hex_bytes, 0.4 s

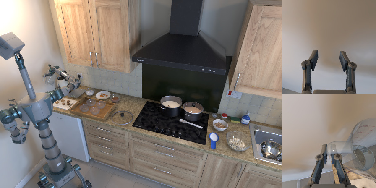R -1201 1076 2106, -85 51 14, 45 54 72, 9. L -1349 1124 1607, -97 -22 14, -21 98 3, 57. Base. Camera 1399, 0 54 84, 100 0 0

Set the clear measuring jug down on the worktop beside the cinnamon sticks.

62A7D193460F7DB4F8FFF800800800800800800672800800800
